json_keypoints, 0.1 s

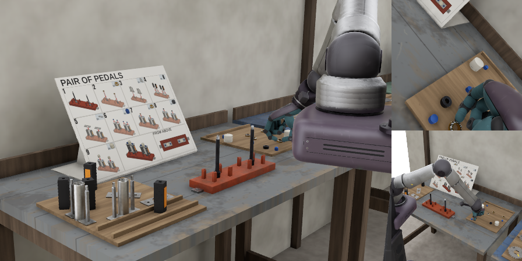R 330 -466 829, 0 0 -100, 100 3 0, 6, tips 18 30 107, 18 59 108, 6 44 71, -10 40 64, -21 39 57. Base. Camera -82 1117 1261, 40 -89 -24, -91 -41 1
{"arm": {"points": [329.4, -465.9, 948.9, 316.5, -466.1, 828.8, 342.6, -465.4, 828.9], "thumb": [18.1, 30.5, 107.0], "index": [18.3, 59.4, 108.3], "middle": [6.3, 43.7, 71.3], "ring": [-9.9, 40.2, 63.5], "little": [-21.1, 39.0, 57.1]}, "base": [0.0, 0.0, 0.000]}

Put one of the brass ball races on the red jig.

{"arm": {"points": [332.3, -425.7, 988.0, 322.4, -425.1, 868.0, 342.4, -425.7, 868.0], "thumb": [17.9, 35.8, 103.5], "index": [20.0, 50.2, 103.7], "middle": [6.3, 43.6, 68.9], "ring": [-9.9, 40.2, 61.2], "little": [-20.0, 39.5, 55.0]}, "base": [0.0, -0.1, 0.000]}
